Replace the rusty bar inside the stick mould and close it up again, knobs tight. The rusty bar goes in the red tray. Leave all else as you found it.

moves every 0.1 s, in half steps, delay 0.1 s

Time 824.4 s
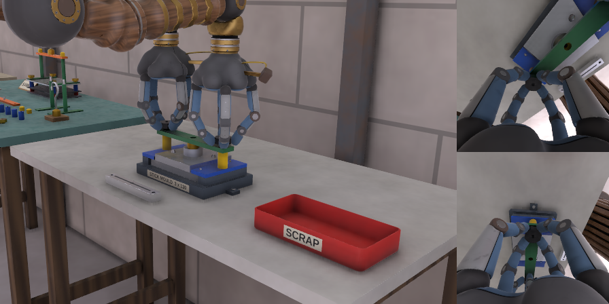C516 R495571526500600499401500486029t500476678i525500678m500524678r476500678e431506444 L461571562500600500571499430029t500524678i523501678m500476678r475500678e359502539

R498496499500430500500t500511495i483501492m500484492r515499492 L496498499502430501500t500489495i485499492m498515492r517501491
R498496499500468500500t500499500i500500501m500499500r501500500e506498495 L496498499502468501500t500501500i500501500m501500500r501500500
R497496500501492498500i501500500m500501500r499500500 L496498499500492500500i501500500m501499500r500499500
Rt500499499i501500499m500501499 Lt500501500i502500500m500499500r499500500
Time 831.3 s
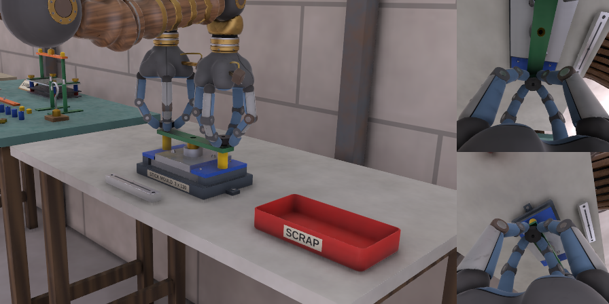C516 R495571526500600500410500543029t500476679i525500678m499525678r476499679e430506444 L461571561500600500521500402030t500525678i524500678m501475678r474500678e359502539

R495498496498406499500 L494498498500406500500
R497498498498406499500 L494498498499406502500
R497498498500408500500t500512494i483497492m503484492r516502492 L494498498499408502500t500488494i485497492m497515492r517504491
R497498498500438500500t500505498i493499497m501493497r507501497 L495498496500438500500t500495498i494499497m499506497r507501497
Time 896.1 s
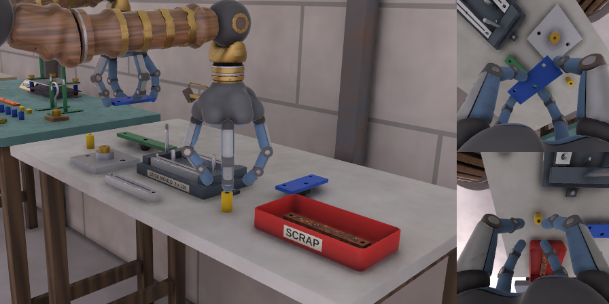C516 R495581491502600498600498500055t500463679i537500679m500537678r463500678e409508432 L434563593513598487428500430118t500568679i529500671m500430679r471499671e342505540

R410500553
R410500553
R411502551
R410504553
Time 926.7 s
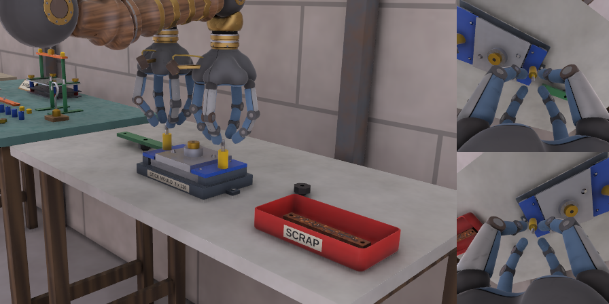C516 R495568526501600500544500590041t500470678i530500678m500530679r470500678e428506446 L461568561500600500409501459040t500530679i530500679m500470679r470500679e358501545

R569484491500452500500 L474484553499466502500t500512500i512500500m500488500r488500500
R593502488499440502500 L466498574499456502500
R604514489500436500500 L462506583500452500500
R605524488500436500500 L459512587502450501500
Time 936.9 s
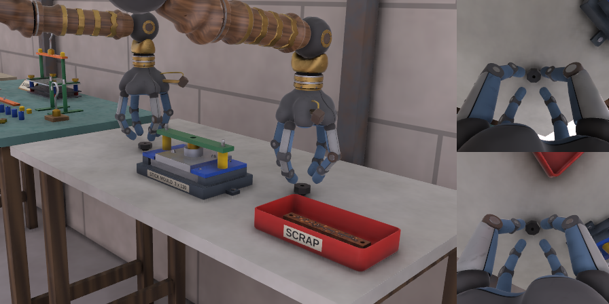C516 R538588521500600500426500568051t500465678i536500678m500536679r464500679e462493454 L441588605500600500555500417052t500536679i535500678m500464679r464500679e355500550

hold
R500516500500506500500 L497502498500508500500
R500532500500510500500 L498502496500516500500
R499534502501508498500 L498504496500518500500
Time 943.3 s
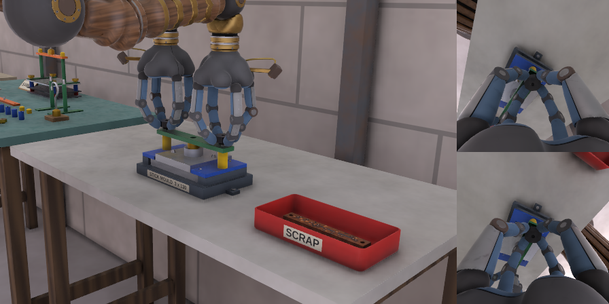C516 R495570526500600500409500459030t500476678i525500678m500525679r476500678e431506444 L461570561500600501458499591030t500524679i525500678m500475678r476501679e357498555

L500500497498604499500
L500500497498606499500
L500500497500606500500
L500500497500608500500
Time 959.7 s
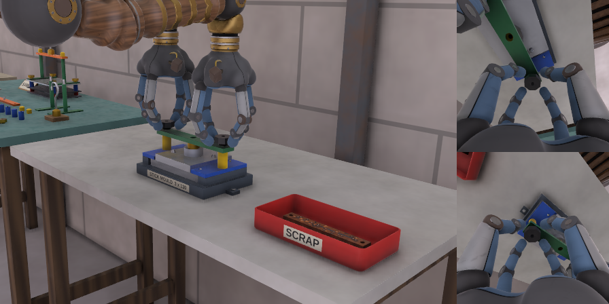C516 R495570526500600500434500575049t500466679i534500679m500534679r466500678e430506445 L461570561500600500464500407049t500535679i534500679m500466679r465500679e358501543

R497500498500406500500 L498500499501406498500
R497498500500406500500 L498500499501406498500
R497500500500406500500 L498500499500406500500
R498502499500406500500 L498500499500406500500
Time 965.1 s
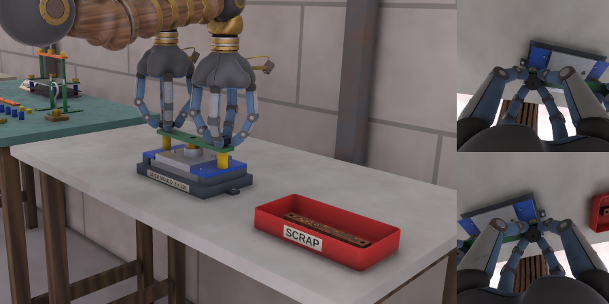C516 R495571526500600500471500404034t500473679i527500680m500527679r473500678e427506447 L461571561500600500598500518034t500527680i527500679m500473679r473500680e359487578

R498500499500432500500t500496499i503500499m500503499r496500499 L498500499500432500500t500503499i504500499m501496499r497500499
R500500497500410500500t500493500i509500499m500508499r493500500 L497500498500412500500t500508500i508500500m500492500r492500499
R500500497500406500500t500494500i507500499m500506500 L498500499500406500500m500494500
R498500499500406500500 L498502499502406501500t500504500r495500500
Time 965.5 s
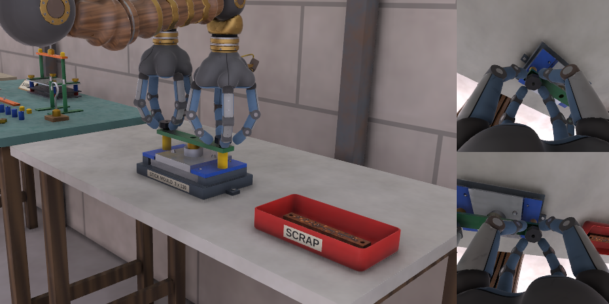C516 R495571526500600500524500403045t500468679i532500679m500532678r469500678e427506447 L461570561500600499576500565045t500532679i532500679m500468678r468500679e357491572

R498500499500406500500i501500500r498500501 L498502499502406501500
R498502499500406500500 L500500497501406498500
R498500499500406500500 L500500497501406498500
R498500499500406500500 L497502498502406501500
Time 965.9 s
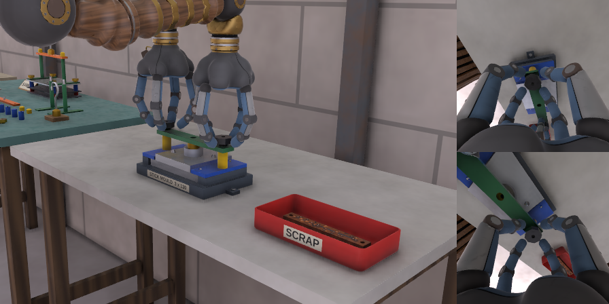C516 R495571526500600500582500443049t500466679i535500679m500534678r466500679e427506447 L461570561501600500513500599049t500535679i535500679m500466678r465500679e356496562

R498500499500406500500 L498502499502408501500
R498500499500406500500 L500500500500408500500
R498500499500406500500 L498500499500406500500
R498500499500408500500 L498500499500406500500
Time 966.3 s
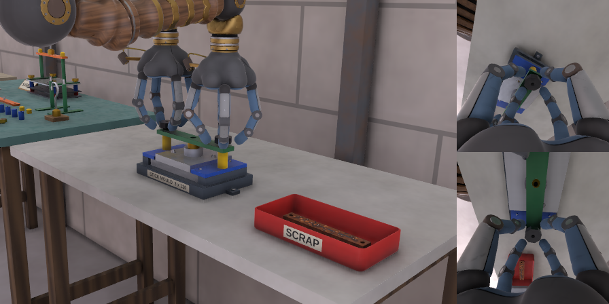C516 R495571526500600500599500512049t500466679i535500679m500534678r466500679e427506447 L461570562500600500444500583049t500535679i535500679m500466678r465500679e357498554

R498500499500408500500 L498500496500406500500
R498500499500406500500 L498500499503406500500
R498502499500406500500 L498502499500408500500e501502488
R498502499498406499500 L498500499500408500500
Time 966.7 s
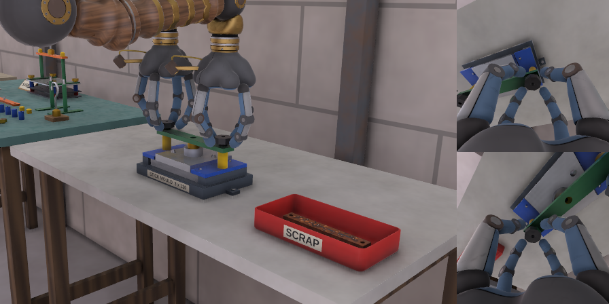C516 R495571526500600500566500575049t500466679i535500679m500534678r466500679e427506447 L461571561500600500403500524049t500535679i535500679m500466678r465500679e357500549

R498500499498406499500 L500500500500406500500
R498500499500406500500 L498500499500406500500
R498500499500406500500 L498500499500406500500
R498500499500406500500 L498500499501406498500
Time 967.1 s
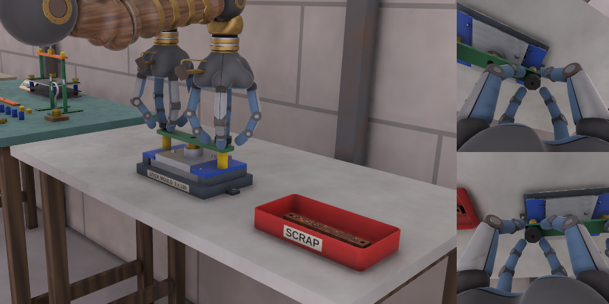C516 R495571526500600500500500600049t500466679i535500679m500534678r466500679e428506446 L461570561500600500411500454049t500535679i535500679m500466678r465500679e358501546

R498500499500406500500 L498502499501406498500
R498500499500408500500 L498500499500406500500
R497500500500408500500 L498500499500408500500
R500500500500406500500 L498500499500408500500
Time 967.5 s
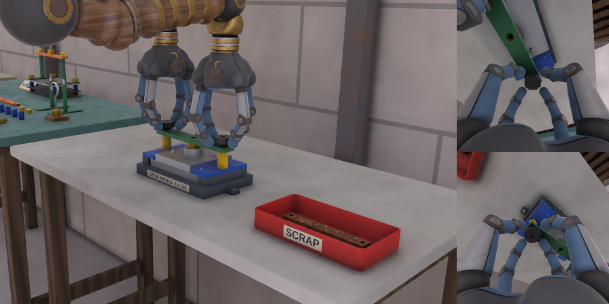C516 R495571526500600500434500575049t500466679i535500679m500534678r466500679e428506446 L461570561500600500464500407049t500535679i535500679m500466678r465500679e358501542

R498500499500406500500 L498502499500406500500
R498500499500406500500 L498502499500406500500
R498500499501406498500 L497500498500406500500
R498500499501406498500 L497500498500406500500e500502497
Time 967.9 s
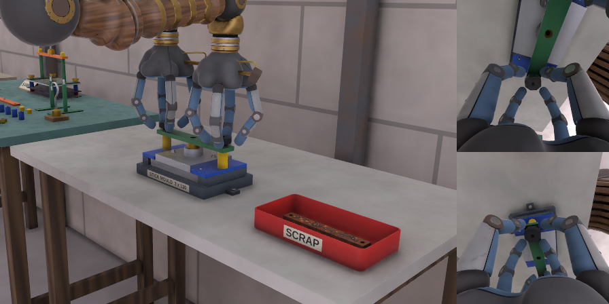C516 R495571526500600500401500512049t500466679i535500679m500534678r466500679e429505446 L461571561500600500535500406049t500535679i535500679m500466678r465500679e359501540

R498500499500410500500t500501500i499500500m500499500r502500500 L498500499501410498500t500498500i498500500m500501500r501500500
R498500499500438500500t500507500i493500500m500494500r508500500 L499500502501438498500t500492500i492500500m500506500r507500500
R498500499500474500500t500512500i489500500m500489500r513500500 L498500499500474500500t500488500i487500500m500511500r512500500
Rt500512500i488500500m500489500r513500499 Lt500488500i487500499m500511500r512500500
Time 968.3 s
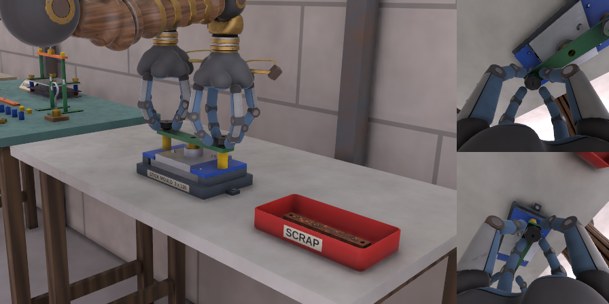C516 R495571526500600500409500458042t500470679i532500679m500531679r470500679e429506446 L461571561500600500579500439041t500529679i531500679m500469679r468500679e359502539

R498500499500504500500t500509500i488500500m500488500r512500499 L498500499500506500500t500495500i487500499m500512500r512500500
R498502499500536500500t500503498i497500498m500497498r505499497 L497502500500536500500t500496497i495500497m500503498r503500498
R497504498500574500500t500508494i490500493m500489493r513499492 L497504500500572500500t500491494i487500492m500510493r511500493
R497504500500592500500t500514491i482500488m500482488r521499487 L498504499500592500500t500485491i480500487m500517489r518499488
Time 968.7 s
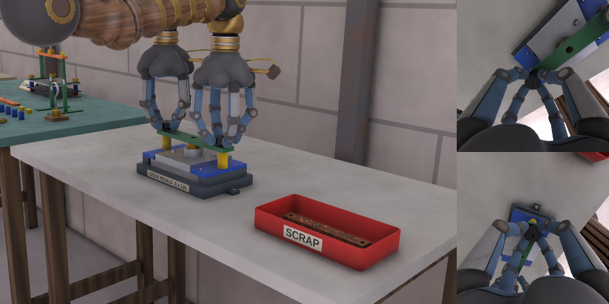C516 R495570526500600500405500467032t500474681i526500681m500526681r475500681e429506446 L461570561500600500573500431032t500526681i526500681m500475681r474501681e359502539

R498502499500594500500t500516491i480500488m500480488r523500487 L498500499500596500500t500483491i477500487m500519489r521499488
R497500498500594500500t500515492i480500489m499481489r522500488 L497498500500594500500t500485492i478501488r520500489
R497498498500594500500i481499490m500481490 L497498500500594500500
R498498499500594500500t500514493 L497498500500594500500
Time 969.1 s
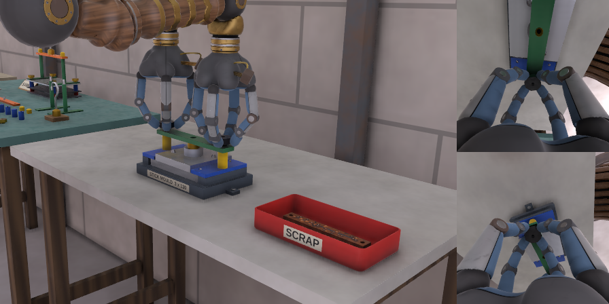C516 R495571526500600500407500537030t500475679i525500678m500525678r476500679e428506446 L461571561500600500510500400030t500525679i525500679m500475678r475500678e359502541

R497498500500594500500 L497498500500594500500e497496518
R496498499500594500500 L497498500501594498500
R497500498500594500500 L497498500500594500500
R497500498500594500500 L497498500500594500500
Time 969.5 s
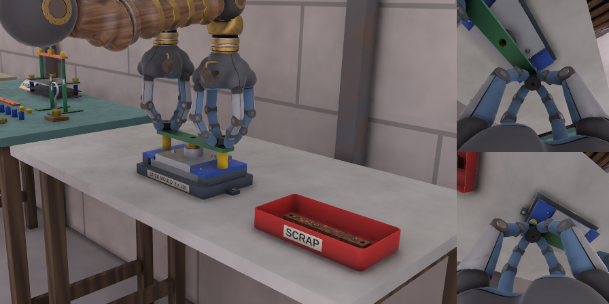C516 R495571526500600500463500593030t500475679i525500678m500525678r476500679e427506446 L461571561500600500434500425030t500525679i525500679m500475678r475500678e358501543

R497498500500594500500 L497498500500594500500
R497498500500594500500 L497498500500594500500
R496498499500594500500 L498498499500594500500
R496498499502594501500 L498498499501594498500e498494523
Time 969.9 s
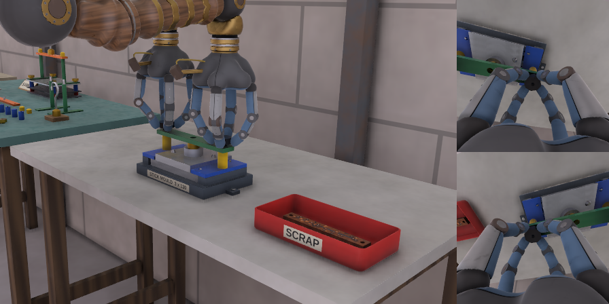C516 R495571526501600500534500594030t500475679i525500678m500525678r476500679e427506447 L461571561500600500401500488030t500524679i525500679m500475678r475500678e358501546

R498498499502594501500 L498498499501594498500
R497498500500594500500 L497498500500594500500
R497498500500594500500m499481490r522498488 L497498500500594500500
R497498500500594500500 L498498499500594500500
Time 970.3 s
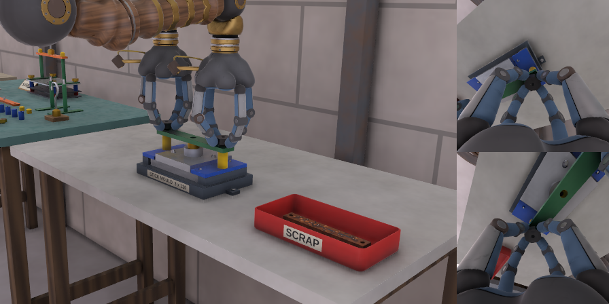C516 R495571526500600500588500547030t500475679i525500678m500525678r476500679e427506447 L461571561500600500418500557030t500524679i525500679m500475678r475500678e357500550

R497498500500594500500e505500496 L498498499500594500500
R497498500501594498500 L498498499500594500500
R498498499501594498500 L498498499501594498500
R497498500502594501500 L498498499501594498500e499486536
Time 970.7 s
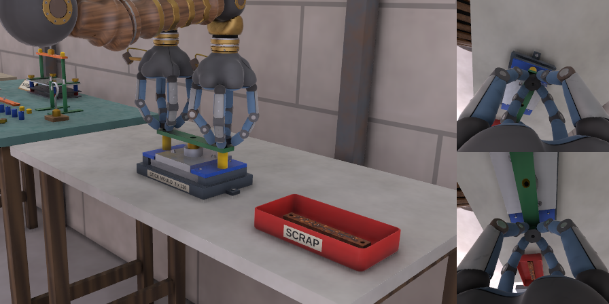C516 R495571526500600499597500477030t500475679i525501678m499525678r475500679e427506447 L461571561500600500476500597030t500524679i525500679m500475678r475500678e357498555

R497498500502594501500 L498498499500594500500
R497498500501594498500 L497498500500594500500
R497498500501594498500 L498498499500594500500
R497498500500594500500 L498498499500594500500t500486493i478502488m501519490r520501489
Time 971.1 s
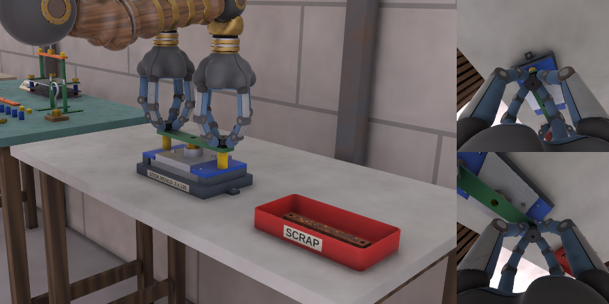C516 R495571526500600500557500418030t500475679i525501678m500525678r476500679e427506447 L461571561500600501547499588030t500525679i525500679m500475678r475500678e357495563

R498498499500594500500 L498498499500594500500
R498498499500594500500 L498498499498594499500
R497498500501590498500 L497498500497588500500
R497498500501558498500 L497498500500556500500
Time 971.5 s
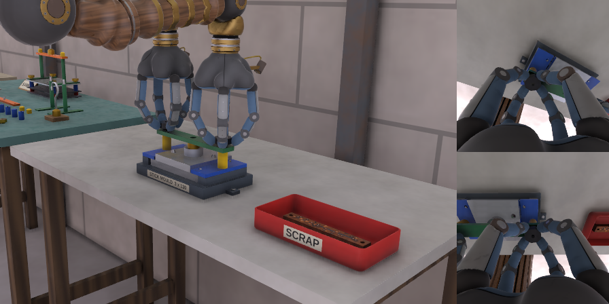C516 R495571526500600500489500401030t500475679i525501678m500525678r476500679e427506448 L461571561500600500593500536030t500525679i525500679m501475678r475500678e358490573

R498498499500522500500 L497498500500520500500
Lt500487494i481501490m501516492r517501491
Rt500511495i487498494m500487493r516499492 Lt500489495i483501492m501514493r515501493
Rt500510495 Lt500487494i481501490m501516492r517501491
Lt500486493i479501489m500518491r519501490
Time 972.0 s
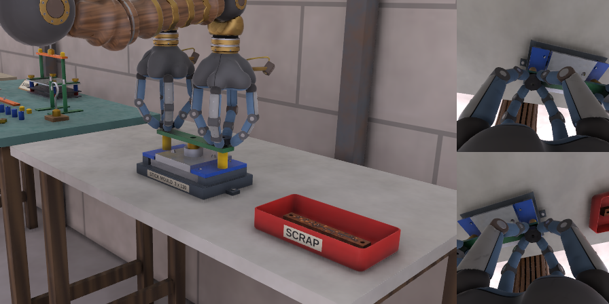C516 R495571526500600500471500404030t500475679i525500678m500525678r475500679e426506448 L461571561500600500598500519031t500525679i525501679m500475678r475500679e358488576

Lt500485492i478501488m500519490r520501489
R498496499
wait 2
Rt500506498i493499497m500493497r509500496 L498498499500502500500t500492496i488501494m500511495r511501494
R498498499500502500500t500501500i499500500m500499500r501500500 L498498499500504500500t500499500i499500500m500501500r501500500
Rt500499500i501500500m500501500r499500500 L498498499500500500500t500501500i501500500m500499500r499500500
R498498499500492500500t500499499i501500499m500501499r499500499 L498500499500490500500t500501500i501500500m500499500r499500500
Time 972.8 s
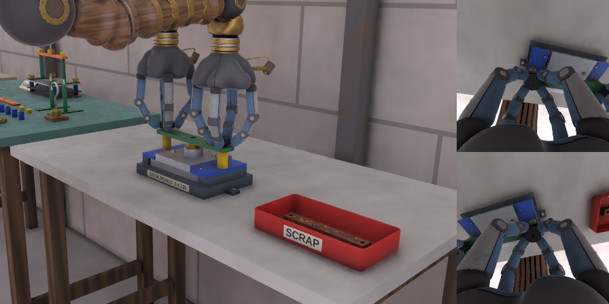C516 R495571526500600500471500404032t500474679i526501679m500526679r475500680e426506448 L461571561500600500598500518032t500526679i525500679m500474679r474500679e359488576

R498498499500458500500t500498499i502500499m500502499r498500499 L498500499500458500500t500502499i502500499m500498499r499500499
R498500499500424500500t500497500i503500500m500502500 L498500499500426500500t500502499i502500499m500498499r498500499
R497502498500410500500t500492500i508500500m500508500r491500500 L497500498500410500500t500508500i508500500m500492500r492500500
R497500498500408500500i506500500m500506500r492500500 L497502498500408500500t500507500
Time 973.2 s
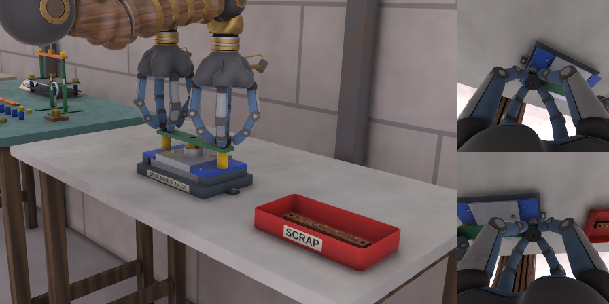C516 R495571526500600500501500400037t500472679i528501678m500528678r472500679e427506448 L461571562500600500588500547036t500528679i527500679m500472678r472500678e358490572

R498500499500408500500t500496500r494500500 L500502497500408500500i506500500m500495501r495500500
R500500500500408500500m500502501r498500500 L498500499502408501500
R498500499500408500500 L498500499502410501500
R498500499500410500500 L498500499503410500500
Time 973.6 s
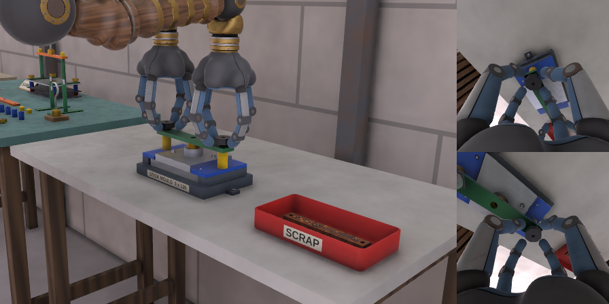C516 R495571526500600500566500425049t500465679i534501678m500534678r465500679e427506447 L461571561500600499536501593050t500535679i535500679m500466679r465500679e357495563

R500502497500410500500 L498500499503408500500
R498500499500408500500 L498502499500408500500
R498500499500408500500 L498502499500410500500
R498500499500408500500 L498500499500410500500
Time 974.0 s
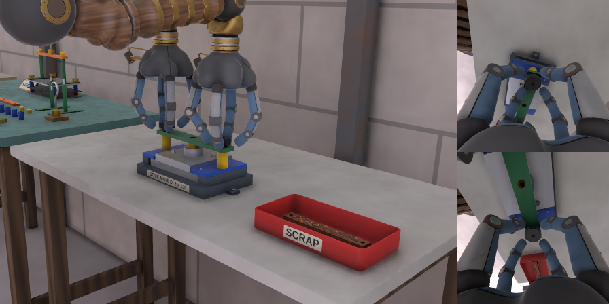C516 R495571526500600500599500486050t500465679i534501678m500535679r465500679e427506447 L461571561500600500466500594050t500535679i535500679m500465679r465500678e357498555

R498500499500408500500 L498500499500408500500
R498500499500408500500 L498500499500408500500
R498500499500408500500 L498500499502408501500e504504488
R498500499500410500500 L500500497502408501500
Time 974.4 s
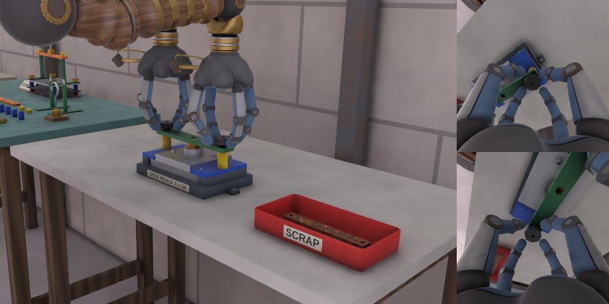C516 R495571526500600500584500554050t500465679i534501678m500535679r465500679e427506447 L461571562500600499413500550050t500535679i535500679m500465679r465500678e357500549

R498500499500410500500 L500500500501408498500
R497500500500408500500 L498500499501410498500
R497500500500408500500 L498500499500410500500
R498500499500408500500 L498502499500408500500
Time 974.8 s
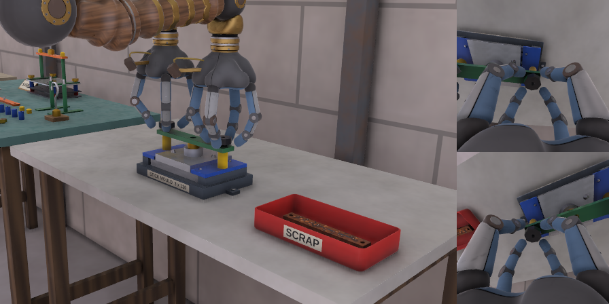C516 R495571526500600500529500596050t500465679i534501678m500535679r465500679e427506447 L461571562500600500402500481050t500535679i535500679m500465679r465500678e358501546

R498500499500408500500 L498502499500408500500
R498500499500408500500 L498500499500408500500
R498500499500408500500 L498500499500408500500
R498500499500410500500 L498500499501410498500
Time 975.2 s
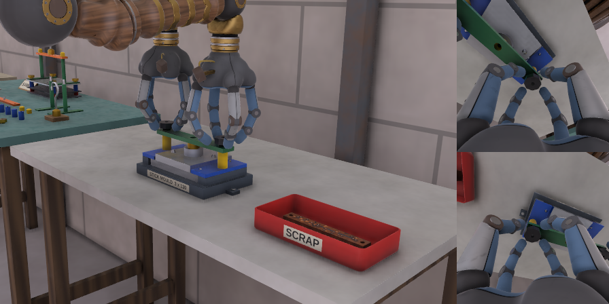C516 R495571526500600500459500591050t500465679i534501678m500535679r465500679e428506446 L461571561500600500438500421050t500535679i535500679m500465679r465500678e358501543

R498500499501410498500e509498494 L498500499501410498500
R498500499501408498500 L497500498500408500500
R501502498500406500500 L497500498500408500500
R497502500500408500500 L498502499500408500500e500502497
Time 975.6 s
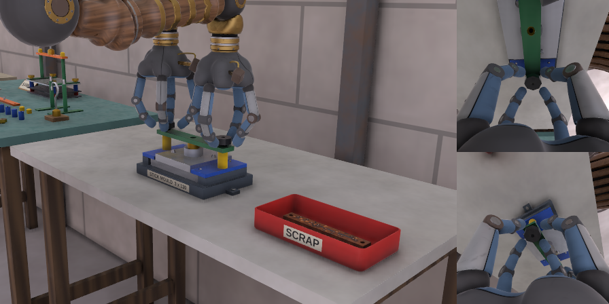C516 R495571526500600500410500543050t500465679i534500678m500535679r465500679e429506445 L461571561500600500504500400050t500535679i535500679m500465679r465500678e359501540

R498500499500410500500 L498502499500408500500
R498500499500416500500t500504500i498499501m500496500r504500500 L499500502500418500500t500497500i497500500m500504500r502500500
R498500499500448500500t500509500i492499501m500491500r509500500 L498500499501450498500t500491500i491500500m500509500r508500500
R498500499501482498500t500512500i489500500m500487500r512500500 L498500499501482498500t500488500i488500500m500512500r511500500
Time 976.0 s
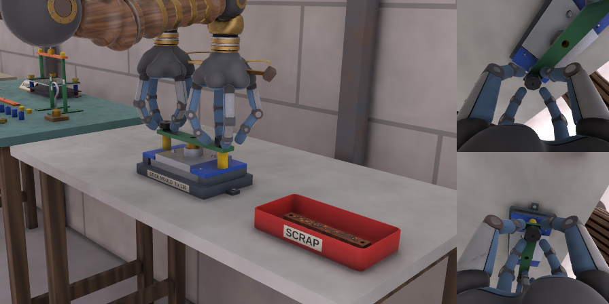C516 R495571526500600500403500476048t500466679i534500679m500534679r466500679e430506445 L461571561500600500566500425049t500534679i535500679m500466679r466500678e359502539

R498500499501500498500t500513500i487500500m500487500r513500500 L497500500500498500500t500488500i487500500m500513500r511500500
R497500498500514500500t500502499i492500499m500493499r507500499 L497500500500512500500t500501500m500506500r512500500
R497502498500546500500t500510493i486500492m500485491r515500491 L497502500500548500500t500493496i491500495m500510495r508500496
R498504499500578500500t500520487i474500483m500472482r527500482 L498504499500580500500t500483490i478500486m501523486r520499487
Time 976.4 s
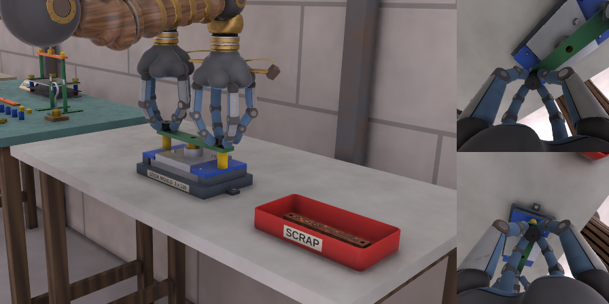C516 R495570526500600500404500472034t500474681i526500681m500527682r473500681e429506445 L461570561500600500570500428034t500527681i526500681m500474681r473500681e359502539

R498502499500592500500t500526484i467501477m500466476r534500476 L498502499500592500500t500474485i466500477m501533477r531499478
R498498499500592500500t500524486i468500479m501467478r533500478 L498500499500592500500t500474485i465500477m501534477r533499478
R498498499500592500500i469500480 L498498499500592500500r532500480
R498498499500592500500i470499481r533501479 L498498499500592500500t500476486i466499478m499533478r531501480
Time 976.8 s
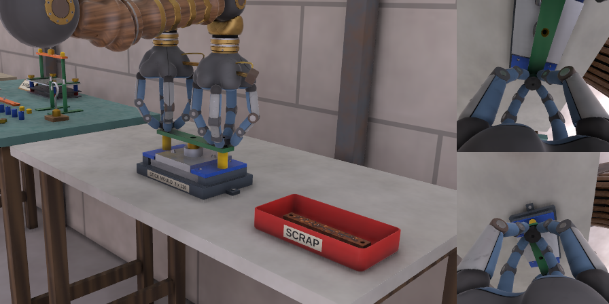C516 R495571526500600500406500535030t500475678i524501678m498525679r475499679e429506445 L461571561500600500512500401030t500525679i525501679m501476679r475499678e359502540

R498498499500592500500 L498498499500592500500i466498478e497496518
R498498499500592500500 L498498499500592500500
R498498499500592500500 L498498499500592500500
R498496499500592500500 L498498499500592500500
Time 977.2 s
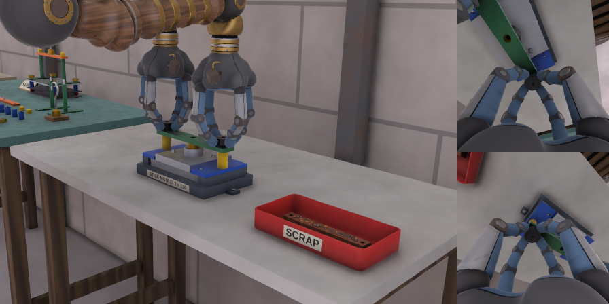C516 R495571526500600500452500588030t500475678i524501678m499525679r475499679e428506446 L461571561500600500444500417030t500525678i525501679m501475679r475499678e358501543

R498496499500592500500i470498481r533502479 L498498499500592500500
R498498499500592500500 L497498498500592500500m498534478r531503480
R498496499500592500500 L497498498501592498500
R498496499500592500500 L497498498501592498500e497494520
